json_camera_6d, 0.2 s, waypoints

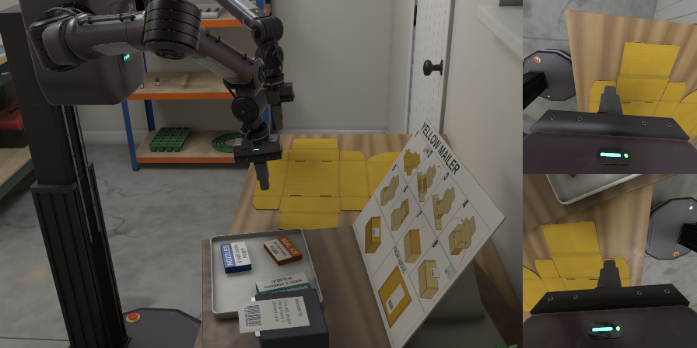R 8 25 1402, 17 87 46, -98 10 16, 0. L 55 -151 1752, 15 91 38, 98 -9 -19, 0. Base. Camera 728, -5 -90 -44
{"right": {"position": [0.008, 0.025, 1.402], "rotation": [-0.095, 0.479, -0.872, -0.981, 0.102, 0.162], "gripper": 0.000}, "left": {"position": [0.055, -0.151, 1.752], "rotation": [0.140, -0.405, 0.904, 0.978, -0.086, -0.189], "gripper": 0.000}, "base": [0.000, 0.000, 0.000]}

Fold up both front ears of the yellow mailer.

{"right": {"position": [0.013, 0.052, 1.418], "rotation": [-0.071, 0.469, -0.880, -0.991, 0.067, 0.116], "gripper": 0.000}, "left": {"position": [0.060, -0.124, 1.767], "rotation": [0.158, -0.414, 0.896, 0.982, -0.028, -0.186], "gripper": 0.000}, "base": [0.000, 0.000, 0.000]}
